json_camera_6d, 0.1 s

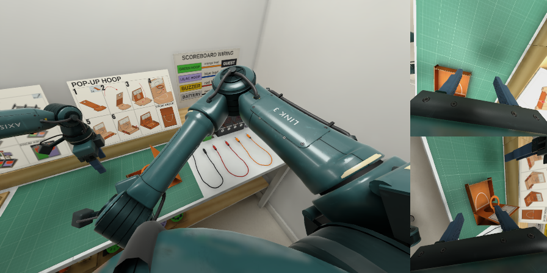R -190 170 401, -33 22 92, -38 -92 9, 70. L -392 98 518, 1 75 66, -50 -57 65, 70. Base. Camera 547, 0 -75 -66
{"right": {"position": [-0.190, 0.170, 0.401], "rotation": [-0.865, 0.317, -0.390, -0.377, -0.922, 0.087], "gripper": 0.070}, "left": {"position": [-0.392, 0.098, 0.518], "rotation": [-0.865, 0.336, -0.373, -0.502, -0.566, 0.654], "gripper": 0.070}, "base": [0.000, 0.000, 0.000]}

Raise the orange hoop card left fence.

{"done": true}
